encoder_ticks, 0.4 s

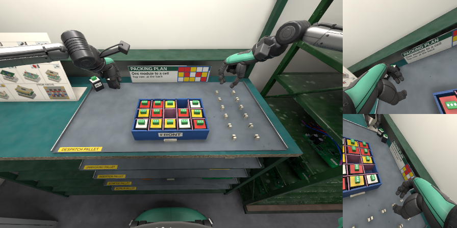R joints 113 62 -107 96 103 -50 -9, 556 -230 161, 0 0 -100, 76 65 0, 25, tips 15 26 125, 24 67 126, 6 66 126, -10 40 66, -21 40 59. L joints 113 56 -110 109 57 -62 81, 576 214 150, 12 -8 -99, -96 -26 -9, 25, tips 15 -27 124, 24 -67 125, 7 -67 125, -10 -42 64, -21 -39 59. Torso joints 271. Base. Head -1 43. Camera 124 -1 463, 66 -1 -75, -1 -100 0
3330,2749,825,3144,3224,1474,1945,25,15,26,125,24,67,126,6,66,126,-10,40,66,-21,40,59,3334,2685,791,3283,2695,1338,2964,25,15,-27,124,24,-67,125,7,-67,125,-10,-42,64,-21,-39,59,271,0,0,2048,2040,2536

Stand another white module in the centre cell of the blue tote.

3331,2749,825,3144,3224,1473,1945,25,15,26,125,24,67,126,6,67,126,-10,40,66,-21,40,60,3322,2745,773,3197,2633,1392,3047,25,16,-27,124,24,-67,125,7,-66,125,-10,-41,65,-21,-39,60,271,0,0,2048,2039,2536
